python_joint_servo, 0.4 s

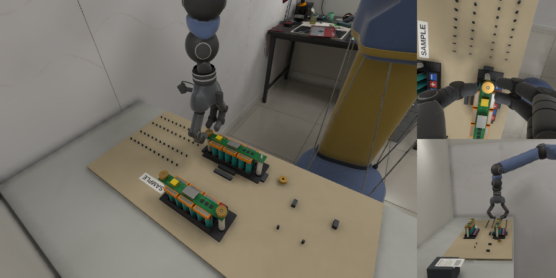R joints 111 63 -125 98 -73 7 -54, 719 -560 102, -1 1 -100, -100 5 1, 31, tips 0 -27 158, 15 26 160, -15 26 160. Torso joints 704. Base. Camera 1147 -312 529, -64 -37 -67, -46 88 -5
arm.servo_j([1.931, 1.101, -2.183, 1.705, -1.266, 0.121, -0.948])
arm.gripper.move(0.031)
arm.move_thumb(0.000, -0.027, 0.158)
arm.move_index(0.015, 0.026, 0.160)
arm.move_middle(-0.015, 0.026, 0.160)
torso.move(0.704)
base.move(0.000, 0.000, 0.000)

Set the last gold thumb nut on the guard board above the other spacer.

arm.servo_j([1.957, 1.045, -2.173, 1.769, -1.279, 0.134, -0.916])
arm.gripper.move(0.030)
arm.move_thumb(0.000, -0.027, 0.159)
arm.move_middle(-0.015, 0.027, 0.160)
torso.move(0.703)
